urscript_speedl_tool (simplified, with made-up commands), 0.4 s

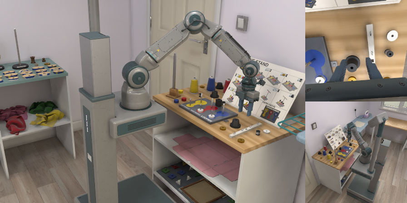R 471 684 1492, -2 100 0, 54 1 -84, 46. Base. Camera 1524, 0 39 92, 100 -1 0

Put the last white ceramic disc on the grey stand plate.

speedl(in_tool([0.084, 0.207, 0.041, 0.00, 0.00, 0.00]), a=5)
rq_move(149)
set_base([0.000, 0.000, 0.000])
